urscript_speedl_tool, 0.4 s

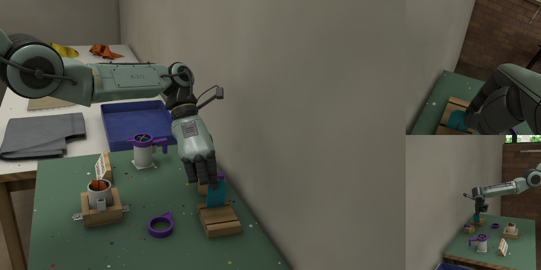R 47 496 727, 28 96 -3, 11 -6 -99, 0, tips 19 46 148, 23 62 150, 8 53 85, -13 49 76. Base. Camera 597, 2 45 89, 100 -5 0

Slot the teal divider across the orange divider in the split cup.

speedl(in_tool([-0.003, 0.006, -0.110, 0.03, 0.00, -0.10]), a=5)
rq_move(255)
set_thumb([0.000, 0.000, 0.000])
set_index([0.000, 0.000, 0.000])
set_middle([0.000, 0.000, -0.014])
set_ring([0.000, 0.003, -0.009])
set_base([0.000, 0.000, 0.000])
